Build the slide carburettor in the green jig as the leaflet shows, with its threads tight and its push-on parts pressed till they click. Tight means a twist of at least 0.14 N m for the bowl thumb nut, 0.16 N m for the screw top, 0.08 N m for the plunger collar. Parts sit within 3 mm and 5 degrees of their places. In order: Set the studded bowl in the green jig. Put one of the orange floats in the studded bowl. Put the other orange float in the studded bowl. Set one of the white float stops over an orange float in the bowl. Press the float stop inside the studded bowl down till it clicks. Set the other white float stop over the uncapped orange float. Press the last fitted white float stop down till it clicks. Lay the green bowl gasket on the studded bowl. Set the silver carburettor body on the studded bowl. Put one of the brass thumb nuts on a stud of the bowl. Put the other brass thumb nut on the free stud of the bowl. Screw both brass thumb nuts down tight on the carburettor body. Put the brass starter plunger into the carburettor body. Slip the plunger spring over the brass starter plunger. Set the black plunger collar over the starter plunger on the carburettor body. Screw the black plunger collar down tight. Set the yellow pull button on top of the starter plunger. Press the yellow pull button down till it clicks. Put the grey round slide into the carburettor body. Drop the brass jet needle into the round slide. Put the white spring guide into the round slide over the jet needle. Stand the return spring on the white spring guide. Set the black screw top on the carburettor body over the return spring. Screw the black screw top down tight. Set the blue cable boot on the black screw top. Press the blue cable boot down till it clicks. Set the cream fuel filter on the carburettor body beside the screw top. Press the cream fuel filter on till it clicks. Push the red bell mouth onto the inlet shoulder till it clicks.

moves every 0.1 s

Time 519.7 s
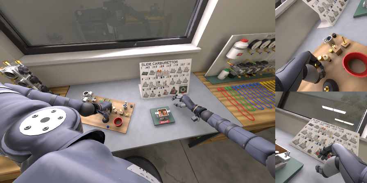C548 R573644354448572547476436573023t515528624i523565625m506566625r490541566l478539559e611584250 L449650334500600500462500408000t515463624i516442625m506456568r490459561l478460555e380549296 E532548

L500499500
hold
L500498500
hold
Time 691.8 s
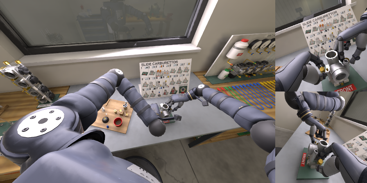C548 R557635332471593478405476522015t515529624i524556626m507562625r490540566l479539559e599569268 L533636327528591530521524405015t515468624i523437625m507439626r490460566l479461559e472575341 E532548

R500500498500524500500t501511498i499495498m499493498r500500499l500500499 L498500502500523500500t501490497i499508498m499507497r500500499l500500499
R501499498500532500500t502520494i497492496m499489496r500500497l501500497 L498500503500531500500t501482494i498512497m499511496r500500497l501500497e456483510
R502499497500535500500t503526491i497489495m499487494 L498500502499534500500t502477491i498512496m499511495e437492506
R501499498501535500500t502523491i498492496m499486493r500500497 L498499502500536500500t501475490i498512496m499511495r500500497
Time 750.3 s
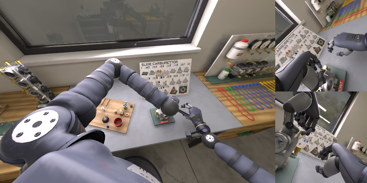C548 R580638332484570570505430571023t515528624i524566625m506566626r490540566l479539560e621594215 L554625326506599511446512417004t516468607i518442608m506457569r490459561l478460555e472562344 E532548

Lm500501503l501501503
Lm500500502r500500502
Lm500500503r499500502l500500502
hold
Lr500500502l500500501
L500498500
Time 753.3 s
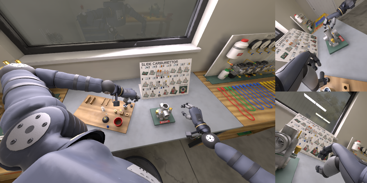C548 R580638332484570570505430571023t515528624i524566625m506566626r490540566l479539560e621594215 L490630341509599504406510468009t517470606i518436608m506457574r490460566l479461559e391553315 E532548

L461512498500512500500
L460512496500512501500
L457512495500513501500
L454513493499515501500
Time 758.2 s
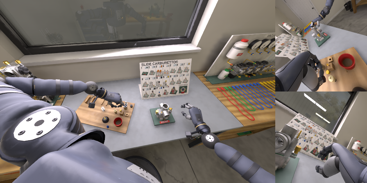C548 R580638332484570570505430571023t515528624i524566625m506566626r490540566l479539560e621594215 L469635337508600501401508491000t518465606i519445608m506456571r490459563l479461557e381551299 E532548

L546486506499486500500
L544486505499486499500
L543487505500486499500
L544487503501486500500
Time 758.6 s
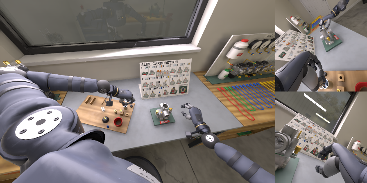C548 R580638332484570570505430571023t515528624i524566625m506566626r490540566l479539560e621594215 L486630339508600502404508474000t518465606i519445608m506456571r490459563l479461557e388553311 E532548

L546486501501486500500
L549485499500485500500e535508538
L552484497500484499500e544506541
L553483494501483499500e552507541
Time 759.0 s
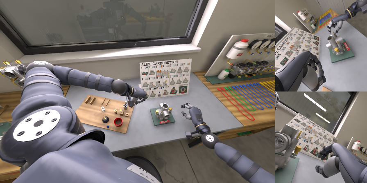C548 R580638332484570570505430571023t515528624i524566625m506566626r490540566l479539560e621594215 L509623338508600504413509452000t518465606i519445608m506456571r490459563l479461557e403556327 E532548

L553484491500483500500e559512538
L553484487500484500500e567513534
L552485485500484500500e573510529
L551484485501484500500e576505523
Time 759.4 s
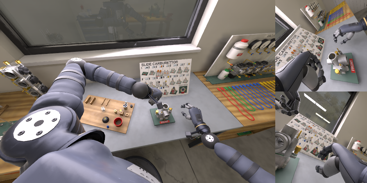C548 R580638332484570570505430571023t515528624i524566625m506566626r490540566l479539560e621594215 L529617334507600506425509435000t518465606i519445608m506456571r490459563l479461557e431561342 E532548

L551485485500484500500e577503515
L547487485500484500500e573503507
L541491486500485500500e566503500
L531504490501490500500e547506497
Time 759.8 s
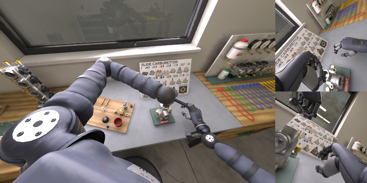C548 R580638332484570570505430571023t515528624i524566625m506566626r490540566l479539560e620594215 L550612327505600507443509418000t518465606i519445608m506456571r490459563l479461557e461562346 E532548

L521516493
L510521497
L502518499
L499511500
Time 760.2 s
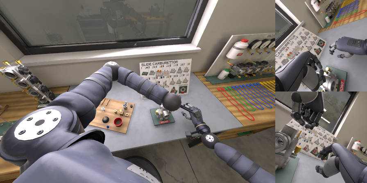C548 R580638332484570570505430571023t515528624i524566625m506566626r490540566l479539560e621594214 L554619326505600508444509417000t518465606i519445608m506456571r490459563l479461557e469567344 E532548

hold
hold
hold
L500502500
L500504501
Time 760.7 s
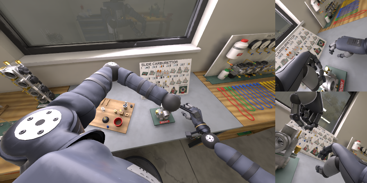C548 R580638332484570570505430571023t515528624i524566625m506566626r490540566l479539560e621594215 L554620326505600508444509417000t518465606i519445608m506456571r490459563l479461557e469567344 E532548

L500506500
L500507500
L500508500
L500507500
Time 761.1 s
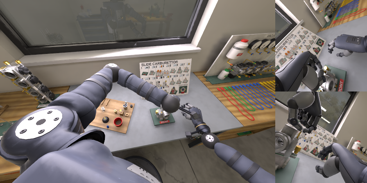C548 R580638332484570570505430571023t515528624i524566625m506566626r490540566l479539560e621594215 L554624326505600508444509417000t518465606i519445608m506456571r490459563l479461557e469569344 E532548

L500507500
L500508500
L499508500
L500507500
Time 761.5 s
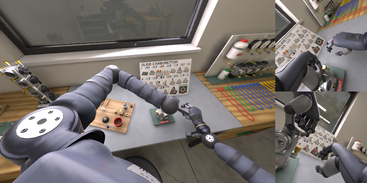C548 R580638332484570570505430571023t515528624i524566625m506566626r490540566l479539560e621594215 L554626326505600508444509417000t518465606i519445608m506456571r490459563l479461557e468571343 E532548

L500504500
hold
hold
Lt499499499
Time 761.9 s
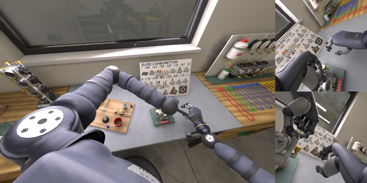C548 R580638332484570570505430571023t515528624i524566625m506566626r490540566l479539560e621594215 L554628326505600508444509418000t518465606i519445608m506456571r490459563l479461557e469572343 E532548

Lt500499500i500501500
Lt500501500i500499500
Lt501502500i500498500
Lt501504501i500496500
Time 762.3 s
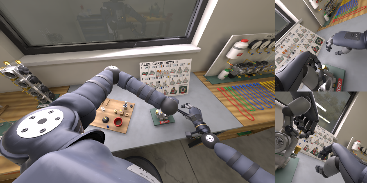C548 R580638332484570570505430571023t515528624i524566625m506566626r490540566l479539560e621594215 L554628326505600508444509418002t518466606i519444608m506456571r490459563l479461557e469572343 E532548

Lt500505500i499495499
Li499493500m500500502r500500502l500500501
Lt500501499l500500502
Lm500500502r500500502
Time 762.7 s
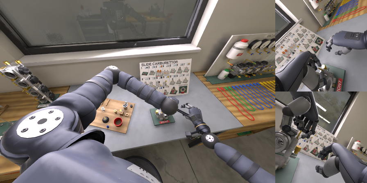C548 R580638332484570570505430571023t515528624i524566625m506566626r490540566l479539560e621594215 L554628326505600508444509417009t518470606i518436608m506456573r490459565l479461558e469572343 E532548

Lm500500502r500500502l500500502
Li500499499
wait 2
L500496500e500494502
L500491500
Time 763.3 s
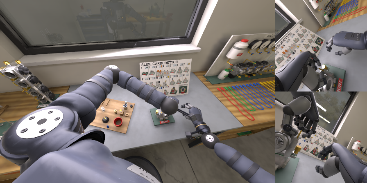C548 R580638332484570570505430571023t515528624i524566625m506566626r490540566l479539560e621594215 L554627326505600508444509418009t518470606i518436607m507456574r490459566l479461559e469571343 E532548

L500486500
L500484500
L500489499
hold
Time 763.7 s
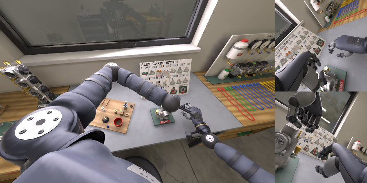C548 R580638332484570570505430571023t515528624i524566625m506566626r490540566l479539560e621594215 L554622326505600508444509417009t518470606i518435607m507456574r490459566l479461559e469568344 E532548

L500500500
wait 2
Lt500503504i499496506m499500504
Lt500514514i499484515m499499520
Lt499529518i501470517m498478542
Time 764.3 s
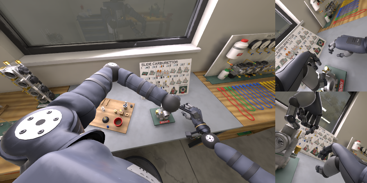C548 R580638332484570570505430571023t515528624i524566625m506566626r490540566l479539560e621594215 L554622326505600508444509417022t518478616i516425619m506457587r490459566l479461559e469568344 E532548

Lt501535512i503468510m499447545
Lt498529503i505479502m501442529
Lt498516499i506489499m502461508
Li504495499m502481500
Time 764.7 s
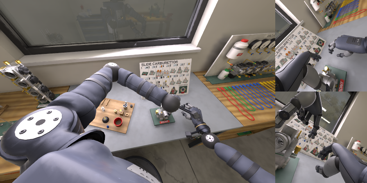C548 R580638332484570570505430571023t515528624i524566625m506566626r490540566l479539560e621594215 L554622326505600508444509417096t516512623i522396625m506399625r490459566l479461559e469568344 E532548

hold
hold
L499492500t499496501i500506501m500506500
L498484500t499488501i500514501m500512500
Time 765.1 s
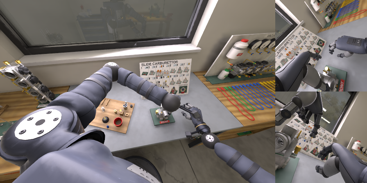C548 R580638332484570570505430571023t515528624i524566625m506566626r490540566l479539560e621594214 L554620326505600508444509417096t515510624i523398625m507397625r490459566l479461559e469567344 E532548

L494478502t500487501i500514501m500512500
L488477504500499500500t500487500i500511500m500512500
L484484505499495500500t500488500i500511500m500512500e489489503
L481494506499491500500t500487500i500511500m500512500
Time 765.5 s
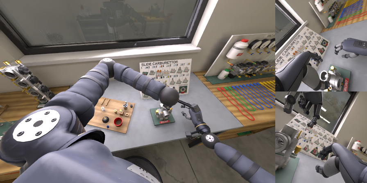C548 R580638332484570570505430571023t515528624i524566625m506566626r490540566l479539560e621594215 L549612328505600507448509415064t515493624i523415626m506413625r490459566l479461559e465563345 E532548

L476503508499487500500t500486500i500511500m500512500
L470511509498485500500t500488500i500511500m500512500
L465516511498484501500t500490500i500512500m500512500
L462518512498484501500t500491500i500506500m500511500e474507499
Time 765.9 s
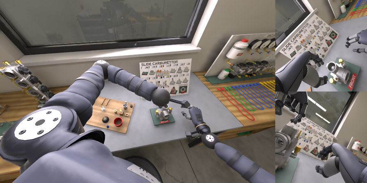C548 R580638332484570570505430571023t515528624i524566625m506566626r490540566l479539560e621594215 L536617332503600506468506405035t515479624i523429626m506428625r490459566l479461559e457566345 E532548

L461518512499484500500t500492500i500506500m500505500e472506498
L460519513499483500500t500497500m500504500e471507496
L460519513498483501500t500501500i500502500m500501500
L460519513498483501500t501492498i500506498m500506498r500500499l500500499
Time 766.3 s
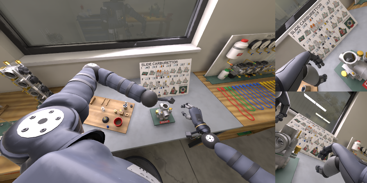C548 R580638332484570570505430571023t515528624i524566625m506566626r490540566l479539560e621594215 L519625338501600504492504400027t515475624i523433626m506433625r490459566l479461559e444569344 E532548

L461519512498484501500t500498500i500501500m500501500r500501500l501500500
L461519512499484500500t500492498i500504499m500503499r500500499l500500499
L461518513499484500500t499503501i500498501m500498501r500500501l500500501e471501491
L461518512498484501500e472499491
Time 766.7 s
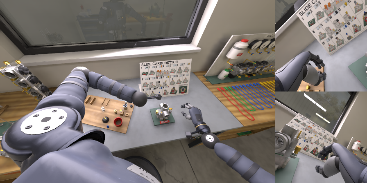C548 R580638332484570570505430571023t515528624i524566625m506566626r490540566l479539560e621594215 L504632342501600502513502401018t515469623i523436625m506436625r490460565l478461559e431571340 E532548

L463518512498485501500t500504501e475499491
L466517511499486500500
L474514508499489500500
L482512506499492500500
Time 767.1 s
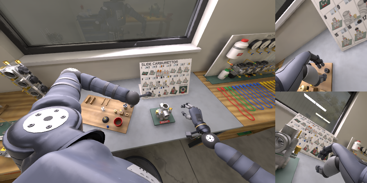C548 R580638332484570570505430571023t515528624i524566625m506566626r490540566l479539560e621594215 L489639347501600500534500406024t515473624i523434626m506434625r490459566l478461560e421571336 E532548

L490512503
L496512501
L499508500
hold
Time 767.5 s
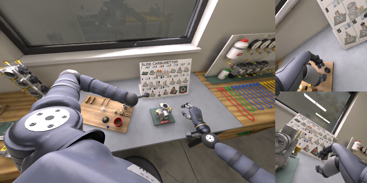C548 R580638332484570570505430571023t515528624i524566625m506566626r490540566l479539560e621594214 L487644347500600500536500407024t515473624i523434626m506434625r490459566l478461560e420572335 E532548

hold
hold
L504504502
L507509503500499500500
L506512502
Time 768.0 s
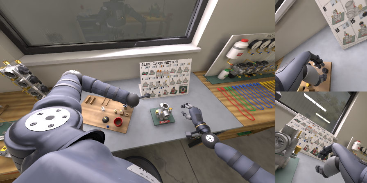C548 R580638332484570570505430571023t515528624i524566625m506566626r490540566l479539560e621594215 L489646348500600500537500407024t515473624i523434626m506434625r490459566l478461560e422573336 E532548

L502510501
L500506500
hold
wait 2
Lt500494500i500506500m500505500
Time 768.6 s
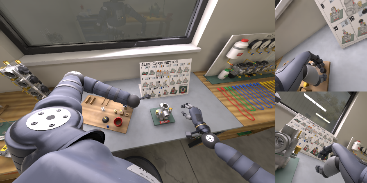C548 R580638332484570570505430571023t515528624i524566625m506566626r490540566l479539560e621594215 L489648348500600500537500407024t515473624i523434626m506434625r490459566l478461560e423575336 E532548

hold
Li500506500m500505500
Lt500496500i500507500m500505500
Lt500501500i500506500m500501500
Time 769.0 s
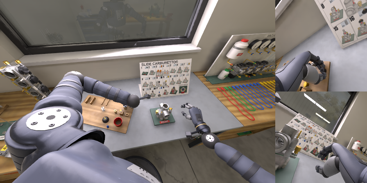C548 R580638332484570570505430571023t515528624i524566625m506566626r490540566l479539560e621594215 L489648348500600500537500407013t515468625i524441626m507439626r490459566l478461560e423575336 E532548

Lt500498499i500502499m500501499
Lt501492497i499502498m500503498r500500499l501500499
Lt502485496i499504498m499505498r500500497l501500497
Lt501489497
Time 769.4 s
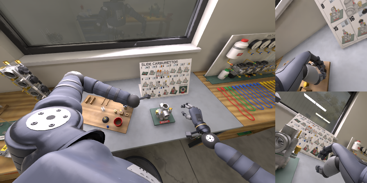C548 R580638332484570570505430571023t515528624i524566625m506566626r490540566l479539560e621594215 L489648348500600500537500407011t515467624i524442625m506440625r490459565l479461559e423575336 E532548

Lr500500497
Li499506498m500506498r500500497l501500498
Ll501500498
Lr500500497l500500498
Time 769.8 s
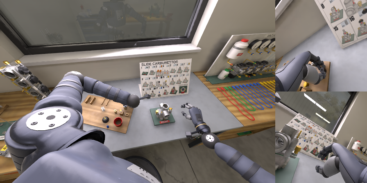C548 R580638332484570570505430571023t515528624i524566625m506566626r490540566l479539560e621594215 L489648348500600500537500407011t515467624i524442626m506440625r490460562l479461556e423575336 E532548

L500496500t501490497r500500497l500500498
L500487500t501489497l500500498
L504477498i499506498m500506497r500499497l500499498e502491503
L511471496500501500500l500499498e508490506
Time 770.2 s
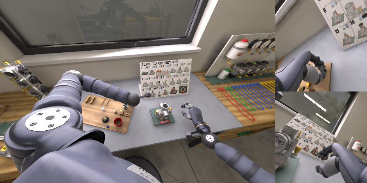C548 R580638332484570570505430571023t515528624i524566625m506566626r490540566l479539560e621594214 L490643348500600500537500407011t515467624i524442626m506440625r490460559l479460553e422573336 E532548

L523469492500504500500e518494509
L535472488500507500500t501488497r499499499l500499499e529498512
L543474485500509500500r499499499l500499499e539500513
L546475484500509501500e544499513
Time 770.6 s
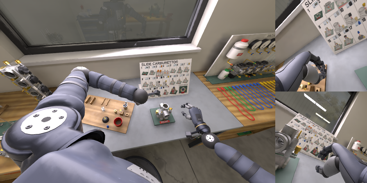C548 R580638332484570570505430571023t515528624i524566625m506566626r490540566l479539560e621594215 L503631343501600500528500404010t515467624i524443626m506440625r490458557l478459552e433571341 E532548

L547476483500509500500e548492512
L547476483500509500500r500499499e551479512
L546476483500508500500e554466510
L546475484500508500500e553458506
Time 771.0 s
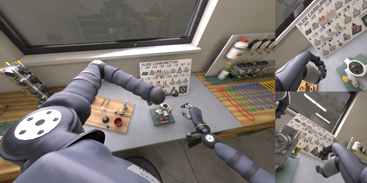C548 R580638332484570570505430571023t515528624i524566625m506566626r490540566l479539560e621594214 L523621336500600500516500401010t515467624i524443626m506440625r490458556l478459551e455563346 E532548

L547475483499509500500e550456501
L546475483499509500500e547460495
L545476484500509500500e542474492
L544478484500509499500e536486491
